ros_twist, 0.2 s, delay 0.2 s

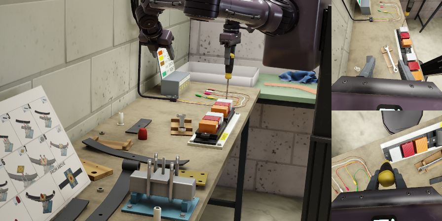R 361 -251 236, 0 0 -100, 7 100 0, 33. L 480 147 298, 0 -71 -71, -100 0 -1, 58. Base. Camera -347 1937 609, 40 -88 -25, -91 -42 5

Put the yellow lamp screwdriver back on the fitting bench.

right_twist: {linear: {x: 0.002, y: -0.001, z: 0.056}, angular: {x: 0.00, y: 0.00, z: 0.00}}
right_gripper: {position: 0.027}
left_twist: {linear: {x: 0.000, y: 0.000, z: 0.000}, angular: {x: 0.00, y: 0.00, z: 0.00}}
left_gripper: {position: 0.058}
cmd_vel: {linear: {x: 0.000, y: 0.000}, angular: {z: 0.00}}
